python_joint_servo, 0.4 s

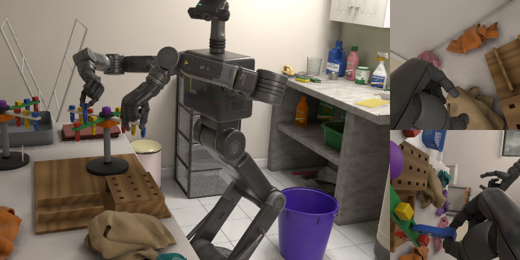R joints 84 45 -72 96 117 -52 -95, 526 -63 1106, 62 41 -67, -52 85 5, 3, tips 16 34 124, 17 59 125, 6 45 63, -11 43 56, -22 42 51. L joints 115 65 -98 107 79 -73 44, 498 311 1126, 0 0 -100, -100 1 0, 15, tips 15 -26 124, 15 -68 125, 6 -43 74, -10 -40 66, -22 -39 59. Torso joints 319. Base. Camera 1043 1523 1542, -51 -81 -30, -85 52 4
right.servo_j([1.471, 0.778, -1.254, 1.668, 2.047, -0.903, -1.656])
right.gripper.move(0.003)
right.move_thumb(0.016, 0.034, 0.124)
right.move_index(0.017, 0.059, 0.125)
right.move_middle(0.006, 0.045, 0.063)
right.move_ring(-0.011, 0.043, 0.056)
right.move_little(-0.022, 0.042, 0.051)
left.servo_j([2.014, 1.138, -1.703, 1.867, 1.377, -1.271, 0.761])
left.gripper.move(0.015)
left.move_thumb(0.015, -0.026, 0.124)
left.move_index(0.015, -0.068, 0.125)
left.move_middle(0.006, -0.043, 0.074)
left.move_ring(-0.010, -0.040, 0.066)
left.move_little(-0.022, -0.039, 0.059)
torso.move(0.319)
base.move(0.000, 0.000, 0.000)

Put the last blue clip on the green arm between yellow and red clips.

right.servo_j([1.440, 0.787, -1.291, 1.677, 2.051, -0.856, -1.698])
right.gripper.move(0.000)
right.move_thumb(0.018, 0.050, 0.119)
right.move_index(0.019, 0.044, 0.119)
left.move_thumb(0.015, -0.025, 0.124)
left.move_middle(0.006, -0.044, 0.075)
